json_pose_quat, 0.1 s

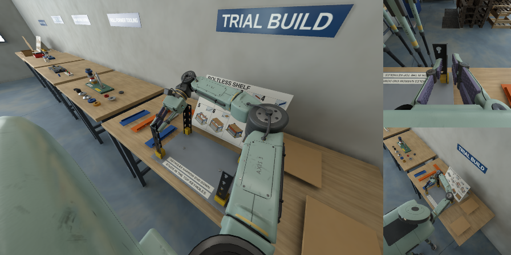R 464 406 164, -87 1 -50, 1 100 0, 22. Base. Head 37 40. Camera 223 52 503, 61 46 -65, 61 -79 0
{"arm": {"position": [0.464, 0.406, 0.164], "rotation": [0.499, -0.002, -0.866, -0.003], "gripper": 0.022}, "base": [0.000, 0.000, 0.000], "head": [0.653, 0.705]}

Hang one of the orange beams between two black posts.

{"arm": {"position": [0.482, 0.406, 0.185], "gripper": 0.014}}
